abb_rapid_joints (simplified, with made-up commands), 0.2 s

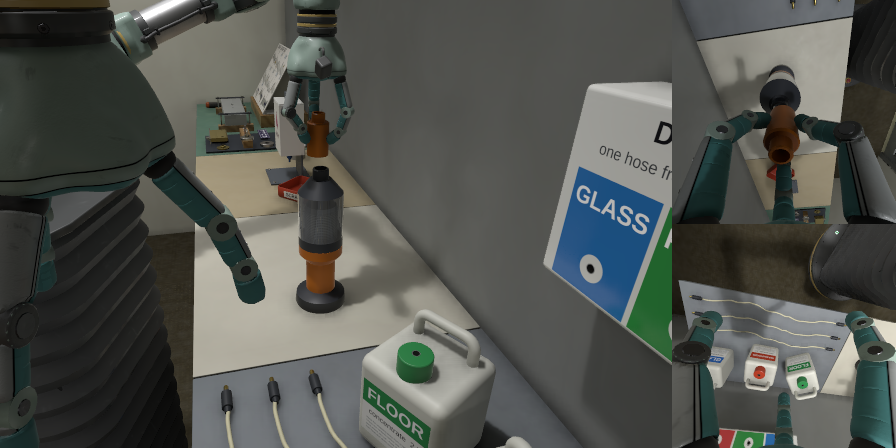R joints -24 133 31 110 -81 92 99, 405 -328 360, 0 0 -100, 0 100 0, 142, tips 0 -82 147, 71 41 147, -71 41 147. L joints 119 40 -104 103 -103 110 -113, 467 199 329, -1 0 -100, -75 -67 0, 29, tips 0 21 145, 21 -12 146, -18 -11 146. Torso joints 357. Base. Camera 546 -530 526, -5 90 -44, 100 7 2
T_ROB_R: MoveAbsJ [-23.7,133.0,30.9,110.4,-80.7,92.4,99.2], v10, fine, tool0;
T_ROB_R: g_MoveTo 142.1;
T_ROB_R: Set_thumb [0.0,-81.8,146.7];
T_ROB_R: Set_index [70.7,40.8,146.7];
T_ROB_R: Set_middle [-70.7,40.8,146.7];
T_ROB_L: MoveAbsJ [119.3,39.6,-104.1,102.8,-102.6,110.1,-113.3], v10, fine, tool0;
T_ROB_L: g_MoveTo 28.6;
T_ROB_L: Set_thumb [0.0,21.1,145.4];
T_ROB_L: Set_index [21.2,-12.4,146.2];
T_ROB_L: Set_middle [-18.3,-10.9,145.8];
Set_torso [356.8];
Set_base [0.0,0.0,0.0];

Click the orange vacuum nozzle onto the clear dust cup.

T_ROB_R: MoveAbsJ [-23.7,133.0,30.9,110.5,-80.7,92.4,99.3], v10, fine, tool0;
T_ROB_L: MoveAbsJ [118.3,39.7,-104.4,102.8,-103.4,109.1,-113.0], v60, fine, tool0;
T_ROB_L: g_MoveTo 13.6;
T_ROB_L: Set_thumb [0.0,-6.8,129.1];
T_ROB_L: Set_index [-15.3,9.5,118.5];
T_ROB_L: Set_middle [17.4,8.6,118.8];
Set_base [0.0,0.2,0.0];
